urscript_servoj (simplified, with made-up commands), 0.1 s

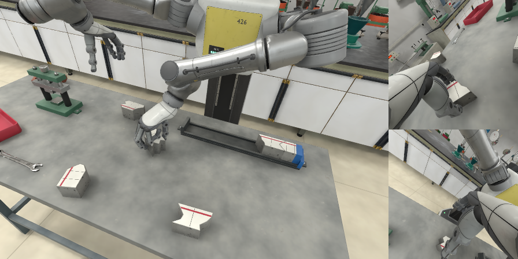R joints 84 81 -80 96 -55 115 39, 448 -367 209, 0 0 -100, -100 6 0, 104, tips 9 -10 133, 25 112 135, 7 113 135, -11 113 131. L joints 99 28 -96 94 -117 47 -112, 575 -115 37, 0 0 -100, -82 57 0, 55, tips 13 -15 134, 26 -87 136, 7 -85 135, -11 -43 72. Torso joints 623. Base. Camera 1003 157 520, -72 -22 -65, -35 93 7
right: servoj([1.4584, 1.4194, -1.4003, 1.6793, -0.9661, 2.0071, 0.6810])
right: rq_move(0)
right: set_thumb([0.009, -0.010, 0.133])
right: set_index([0.025, 0.112, 0.135])
right: set_middle([0.007, 0.113, 0.135])
right: set_ring([-0.011, 0.113, 0.131])
left: servoj([1.7200, 0.4880, -1.6767, 1.6432, -2.0412, 0.8284, -1.9487])
left: rq_move(121)
left: set_thumb([0.013, -0.015, 0.134])
left: set_index([0.026, -0.087, 0.136])
left: set_middle([0.007, -0.085, 0.135])
left: set_ring([-0.011, -0.043, 0.072])
set_torso([0.623])
set_base([0.000, 0.000, 0.0000])

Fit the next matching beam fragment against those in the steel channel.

left: servoj([1.7208, 0.4886, -1.6760, 1.6444, -2.0418, 0.8290, -1.9477])
left: rq_move(128)
left: set_thumb([0.013, -0.014, 0.134])
left: set_index([0.026, -0.082, 0.136])
left: set_middle([0.007, -0.080, 0.135])
set_base([0.000, 0.000, -0.0002])
